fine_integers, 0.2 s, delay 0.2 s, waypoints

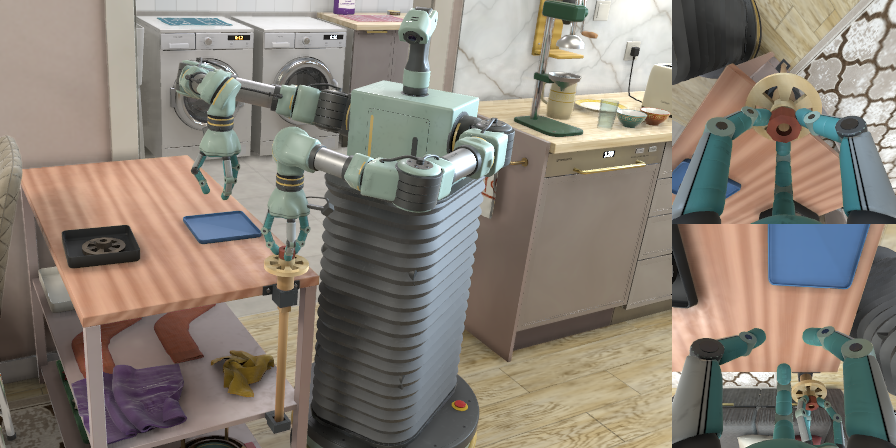R 388 -315 164, 0 0 -100, -50 87 0, 48, tips 0 -32 147, 28 16 147, -28 16 147. L 442 -83 90, 0 0 -100, 73 68 0, 29, tips 0 23 146, 19 -13 146, -18 -11 146. Base. Camera 1716 757 784, -81 -46 -38, -51 85 7
38792,-31543,16354,-8069,30362,14,4781,0,-3161,14657,2779,1597,14669,-2779,1600,14685,44163,-8317,8964,12468,28823,-22,2855,0,2251,14593,1906,-1253,14590,-1818,-1148,14578,0,0,0

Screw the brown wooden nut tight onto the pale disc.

38796,-31535,16350,-7901,30404,-7,4793,0,-3172,14662,2812,1629,14674,-2815,1632,14690,44288,-8190,9105,25681,18000,13,1473,0,-917,12703,-1763,1159,11511,1956,1164,11395,-10,18,0
